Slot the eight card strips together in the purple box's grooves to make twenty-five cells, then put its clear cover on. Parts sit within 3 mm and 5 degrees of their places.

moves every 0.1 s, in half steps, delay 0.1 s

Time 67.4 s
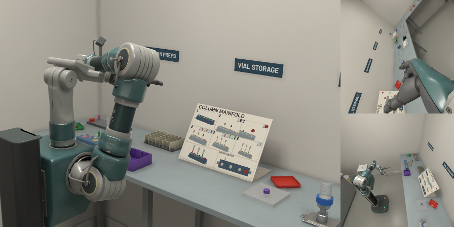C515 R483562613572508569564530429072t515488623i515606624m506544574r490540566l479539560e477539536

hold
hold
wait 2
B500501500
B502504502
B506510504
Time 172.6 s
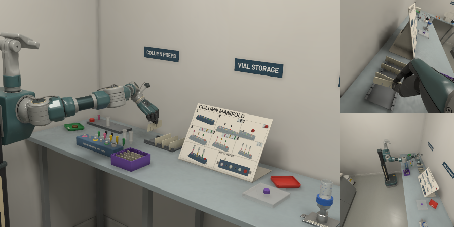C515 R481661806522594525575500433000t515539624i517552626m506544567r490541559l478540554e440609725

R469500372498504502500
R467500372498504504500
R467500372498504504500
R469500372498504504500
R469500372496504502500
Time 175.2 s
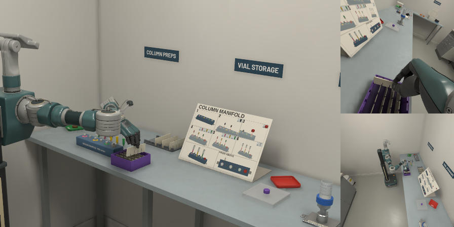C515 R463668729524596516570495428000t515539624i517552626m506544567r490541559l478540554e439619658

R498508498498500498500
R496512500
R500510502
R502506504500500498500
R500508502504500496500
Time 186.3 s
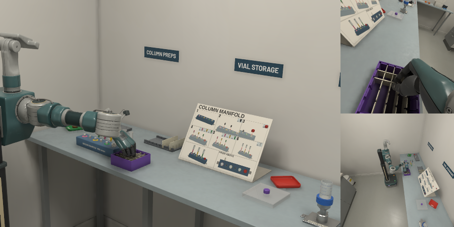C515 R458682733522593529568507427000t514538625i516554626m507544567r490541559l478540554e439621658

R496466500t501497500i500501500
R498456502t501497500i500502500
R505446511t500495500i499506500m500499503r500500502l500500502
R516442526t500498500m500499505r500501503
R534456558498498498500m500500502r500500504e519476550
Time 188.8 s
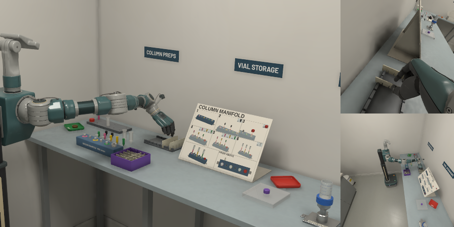C515 R503677801522594526575500434003t515534624i516559626m507544574r490540566l479539559e439619730

R498526498
R496514498
hold
hold
hold
hold
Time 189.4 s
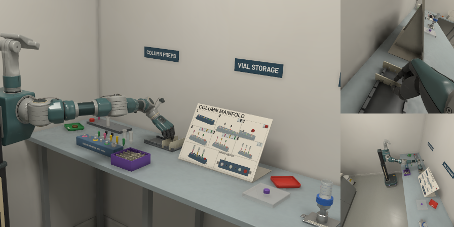C515 R503681800522594526575500434003t515534624i516559626m507544574r490540566l479539559e438620730

Rt500504500i501494500
hold
Rt500504500i501493499
Rt500504500i500495499
Rt500504500
Rt500502499i500496499
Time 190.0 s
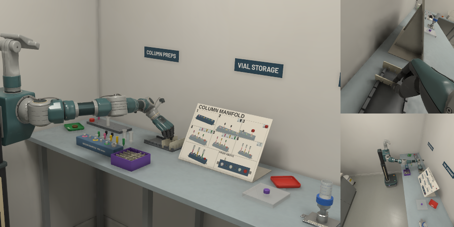C515 R503681800522594526575500434000t515538624i516553626m507544574r490540566l479539559e438620730

R496490500t500504498i501494498m500500497r500500497l500500498
R496474500
R498452500t501507498i501493498m500500497r500500497l500500497
R498434498i501494498m500500497r500500497
R489426487m500500497r500500497l500500498
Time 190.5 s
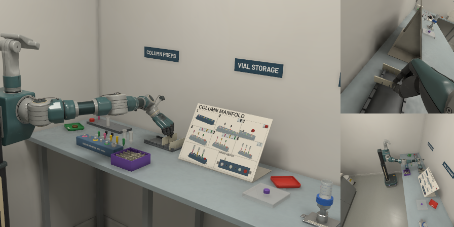C515 R504674801522594526575500434000t515539624i517552626m507544571r490540563l479540557e439616729

R473428471m500500497l500501498
R457446447500502500500
R439472424498504502500t501507498i501496499m500500498r500501499l500501498
R429490410
R425498408498504504500e517492405
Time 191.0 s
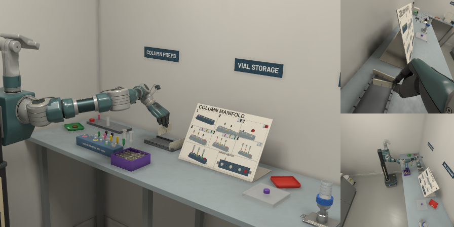C515 R493661787522594525574500433000t515538624i517550625m507544567r490541560l478541554e445609709

R425500406e511494409
R423500406498504504500
R423502406498504504500
R425500408498504504500r500501499
R425500406496504504500
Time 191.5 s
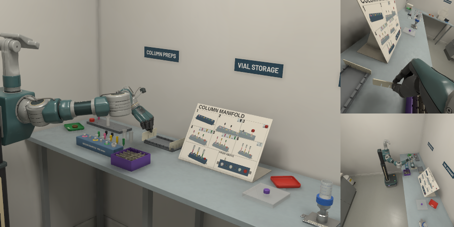C515 R473661762521595523572501431000t515538624i517551625m507544566r490541560l478541553e446610685

R423502406496506504500
R428508412
R437516423498504504500
R453524443
R473530467
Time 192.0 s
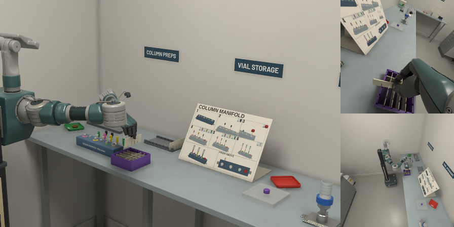C515 R455663740520596521569501428000t515538624i517551625m507544566r490542559l478541553e443615668

R487524487
R494512497
hold
R496498500
hold
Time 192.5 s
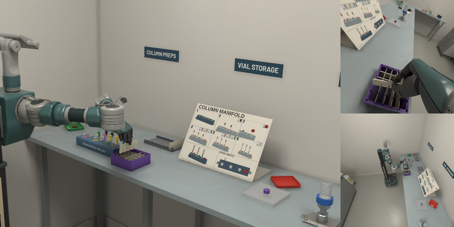C515 R453667737519596520569501428000t515538624i517551625m507544566r490542559l478541553e443616667

hold
R498504498496506496500
R498508498495512493500
R496506500496510496500t502507498
R496504500498506498500
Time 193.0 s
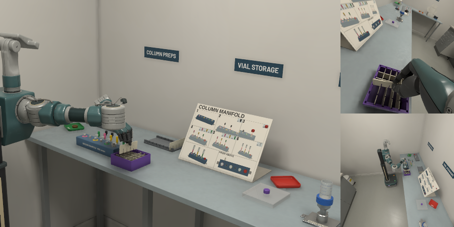C515 R453668737523596517565498424000t515538624i517551625m507544566r490542559l478541553e444615670

R498508498
R498514500e500498500
R500510504e499494506
R501504506
R498508502504500496500
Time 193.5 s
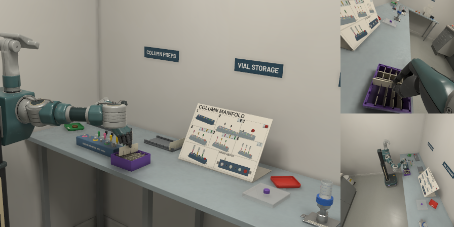C515 R454671737524596516564497423000t515538624i517551626m507544566r490542559l478541553e444615671

R494512495507500495500
R494508495505500494500
R496502498
hold
hold
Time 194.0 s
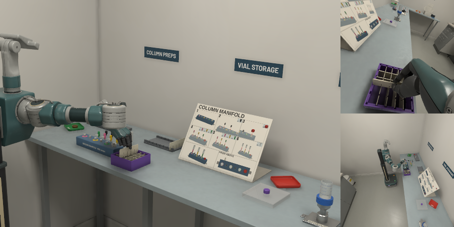C515 R454673737527594519564497423000t515538624i517551626m507544566r490542559l478541553e444616670

R494512497504500498500
R492528495509498495500
R494536495
R496536498
R498530502
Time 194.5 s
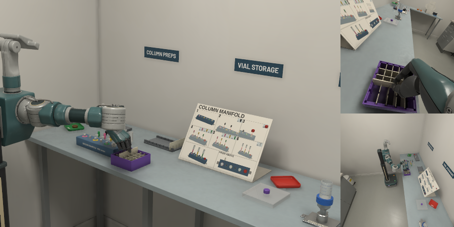C515 R453679736529593523565499424000t515538624i517551626m507544566r490542559l478541553e444618669

R498520500
R496508500
hold
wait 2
Rt501503499i500498499
R498496500t499500500i500501500
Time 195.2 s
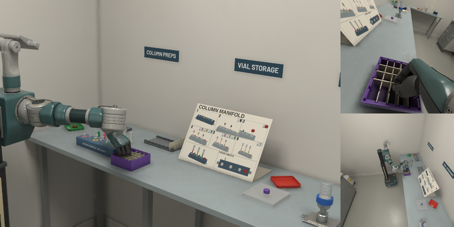C515 R453682736529593523565499424000t516538624i517551626m507544566r490542559l478541553e444618670

R498488500t500499500
R498478500t500499500i500502501
R496466500t501499500i500504501
R498454500t500498500i499505501
R507444509t500495500i498513501m500500503r500500502l500500502
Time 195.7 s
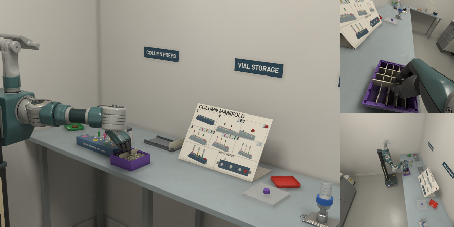C515 R453676736529593523565499424000t515535625i517551626m507544566r490542559l478541553e443617669

R522442522500498500500t500496500i498510500m500500505r500499505l500500503
R548458547500496500500t500499500i499505499m500500506
R571478569500494500500t500502500i500500499m500500502r500498503e510478545
R584492583500494500500m500500502r500500502l500500502
R590496585500494500500m499500502r500500502
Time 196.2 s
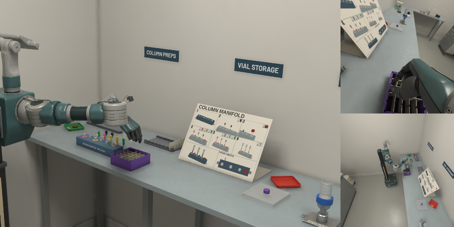C515 R468667751527593524567499426003t515533625i516560625m507544572r490540564l478541556e445612678

R590498583500492500500l501498503
R588498583500492500500
R588500585500492500500m500500501
R590500585502494500500
R590500583502494500500
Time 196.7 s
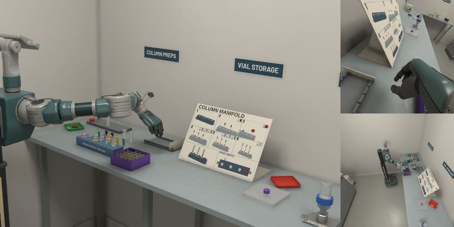C515 R493667774524594525572500430003t515534625i516560625m506543574r490540566l479539559e446611699

R586502581500492498500
R577516574500492498500
R562530560
R538536538500498498500
R516534518
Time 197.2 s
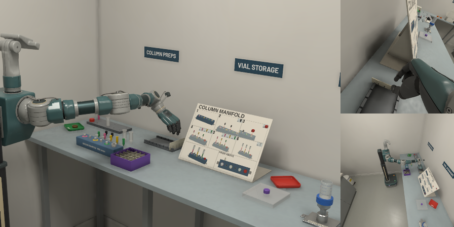C515 R512672791522594525575500434003t515534625i516560625m506544574r490540566l479539559e441616723

R504520502
hold
hold
hold
R498514500
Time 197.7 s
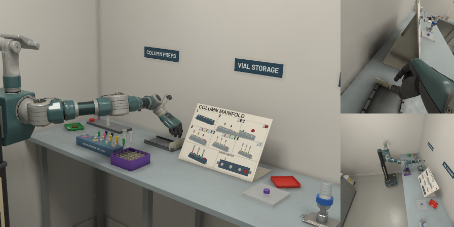C515 R513674792522594525575500434003t515534625i516560625m506544574r490540566l479539559e441618724

R498526500
R496530498
R496524498502498498500
R496514498
R496504498500500500500
